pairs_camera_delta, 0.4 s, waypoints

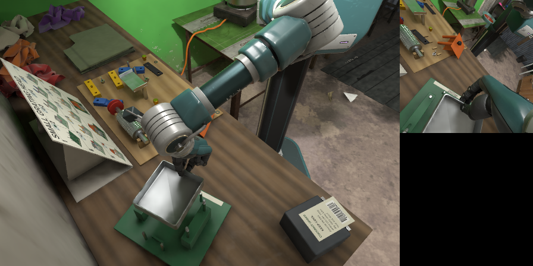R -40 89 685, -13 77 62, 53 -48 70, 0, tips 14 38 124, 23 50 126, 6 52 125, -10 42 56, -22 42 51. Base. Camera 1556, -2 -64 -77

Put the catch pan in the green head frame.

position x=+0 y=+41 z=+49 rotation rx=-0.8 ry=-2.0 rz=-1.5 thumb thumb_x=+3 thumb_y=+22 thumb_z=-8 index index_x=-3 index_y=-11 index_z=-5 middle middle_x=-1 middle_y=-8 middle_z=-5 ring ring_x=+0 ring_y=+0 ring_z=+0 little little_x=+1 little_y=+0 little_z=+0 | base forward=+0 left=+0 turn_left=+0.0
